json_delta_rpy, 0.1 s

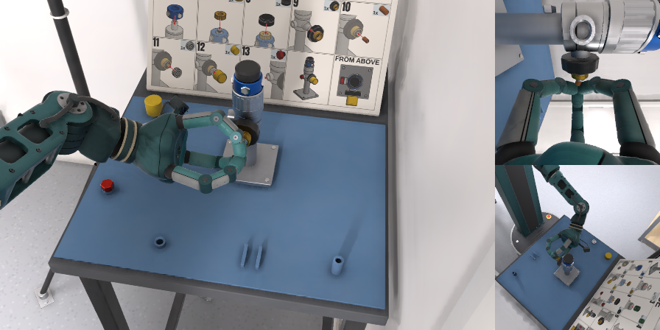R 478 -241 98, 5 -100 0, -50 -2 87, 0, tips 0 -8 137, 7 4 138, -7 4 137. Base. Camera 14 -358 613, 65 16 -74, 23 -97 -1

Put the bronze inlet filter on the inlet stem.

{"arm": {"position": {"x": 0.8, "y": -0.6, "z": 1.0}}}
